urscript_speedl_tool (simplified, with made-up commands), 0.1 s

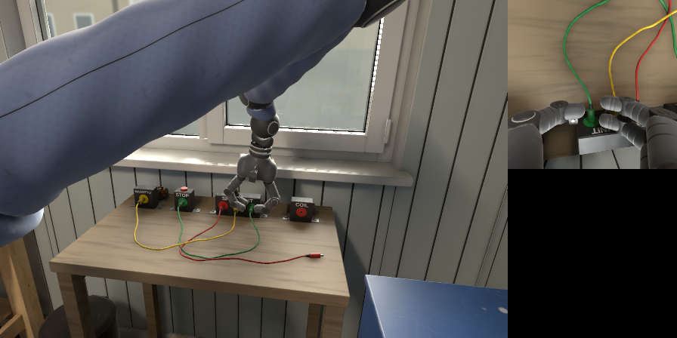R -3 419 824, -13 99 9, -96 -15 22, 22, tips 0 -23 159, 15 21 160, -15 22 160. Base. Camera 467, 1 34 94, 100 -2 0

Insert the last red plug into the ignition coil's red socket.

speedl(in_tool([0.045, -0.023, -0.118, 0.06, 0.00, 0.64]), a=5)
rq_move(218)
set_thumb([0.000, 0.000, 0.000])
set_index([0.000, 0.000, 0.000])
set_middle([0.000, 0.000, 0.000])
set_base([0.000, 0.000, 0.00])
